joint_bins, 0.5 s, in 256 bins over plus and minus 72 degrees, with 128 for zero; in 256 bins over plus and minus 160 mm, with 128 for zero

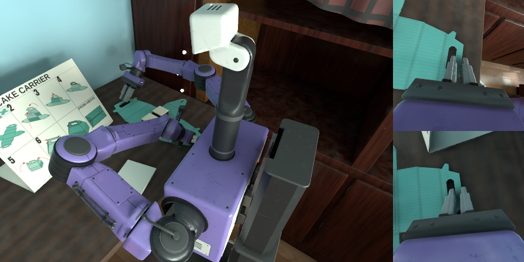R joints 95 46 78 47 110 93 -117, 658 -336 808, 16 62 -77, 99 -14 9, 15. L joints 110 -1 76 110 92 29 7, 248 -244 810, -16 -69 -71, -99 14 9, 15. Torso joints 555. Base. Camera -66 467 1525, 29 -70 -66, -90 -44 7

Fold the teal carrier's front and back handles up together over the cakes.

135 160 133 183 118 84 160 0 109 140 145 116 159 168 83 0 128 128 128 128
